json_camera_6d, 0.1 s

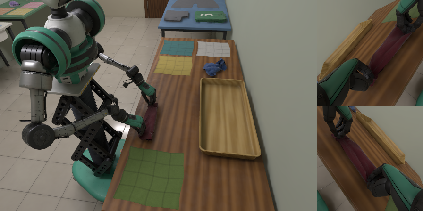R -113 136 1178, 7 74 67, 98 -19 11, 0, tips 15 48 121, 20 59 125, 4 56 124, -13 53 122, -27 55 110. L -61 -13 1340, 6 76 65, -86 -30 42, 0, tips 14 -47 122, 21 -55 125, 4 -56 125, -13 -51 122, -28 -53 110. Base. Camera 1680, -3 -75 -66
{"right": {"position": [-0.113, 0.136, 1.178], "rotation": [-0.205, -0.647, 0.735, 0.977, -0.186, 0.109], "gripper": 0.000, "thumb": [0.015, 0.048, 0.121], "index": [0.020, 0.059, 0.125], "middle": [0.004, 0.056, 0.124], "ring": [-0.013, 0.053, 0.122], "little": [-0.027, 0.055, 0.110]}, "left": {"position": [-0.061, -0.013, 1.340], "rotation": [-0.515, 0.582, -0.629, -0.855, -0.298, 0.424], "gripper": 0.000, "thumb": [0.014, -0.047, 0.122], "index": [0.021, -0.055, 0.125], "middle": [0.004, -0.056, 0.125], "ring": [-0.013, -0.051, 0.122], "little": [-0.028, -0.053, 0.110]}, "base": [0.000, 0.000, 0.000]}

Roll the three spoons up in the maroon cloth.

{"right": {"position": [-0.116, 0.137, 1.180], "rotation": [-0.201, -0.644, 0.738, 0.977, -0.187, 0.103], "gripper": 0.000, "thumb": [0.017, 0.056, 0.117], "index": [0.020, 0.048, 0.121], "middle": [0.004, 0.054, 0.123], "ring": [-0.013, 0.053, 0.122], "little": [-0.027, 0.055, 0.110]}, "left": {"position": [-0.064, -0.012, 1.342], "rotation": [-0.512, 0.584, -0.630, -0.857, -0.295, 0.422], "gripper": 0.000, "thumb": [0.016, -0.053, 0.119], "index": [0.020, -0.049, 0.122], "middle": [0.004, -0.053, 0.123], "ring": [-0.013, -0.054, 0.122], "little": [-0.028, -0.056, 0.110]}, "base": [0.000, 0.000, 0.000]}
